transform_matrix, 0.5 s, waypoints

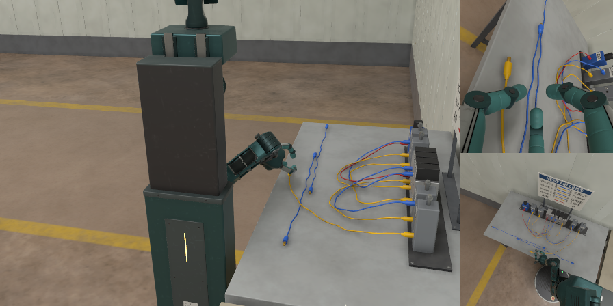R 349 -206 84, 74 -43 -51, -23 -88 42, 30, tips 0 -23 153, 20 12 152, -20 12 152. Base. Camera -1319 -496 874, 87 27 -40, 28 -96 -4
matrix: 0.628 -0.226 0.744 0.349 0.194 -0.881 -0.431 -0.206 0.753 0.416 -0.510 0.084; gripper: 0.030; thumb: 0.000 -0.023 0.153; index: 0.020 0.012 0.152; middle: -0.020 0.012 0.152
base: 0.000 0.000 0.000

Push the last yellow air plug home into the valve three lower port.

matrix: 0.635 -0.068 0.769 0.369 0.285 -0.905 -0.315 -0.172 0.718 0.419 -0.556 0.060; middle: -0.021 0.012 0.153
